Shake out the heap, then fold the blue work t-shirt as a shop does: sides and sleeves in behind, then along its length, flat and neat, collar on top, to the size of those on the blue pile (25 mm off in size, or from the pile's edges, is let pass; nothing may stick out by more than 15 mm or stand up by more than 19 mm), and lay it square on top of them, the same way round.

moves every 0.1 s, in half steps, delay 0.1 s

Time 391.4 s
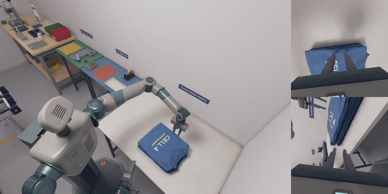C548 R479799356524539589490592462029e408785232 L563791410498600500573501431035e505708471

L502532490e512506483
L499526494e509506487
L496522497e506512490
L496522497
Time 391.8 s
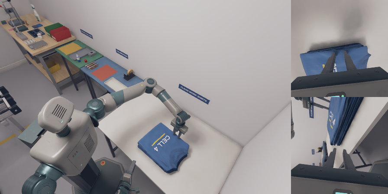C548 R479799356524539589490592462029e408785232 L564797408500600500571500429035e507710469

L496522497
L496522495
L496522495
L494520496
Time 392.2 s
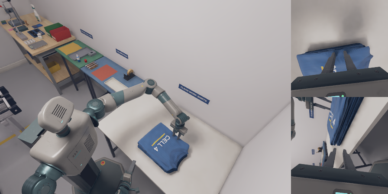C548 R479799356524539589490592462029e408785232 L563801408500600500571500429035e507711468

L496512497
hold
L497502499
hold
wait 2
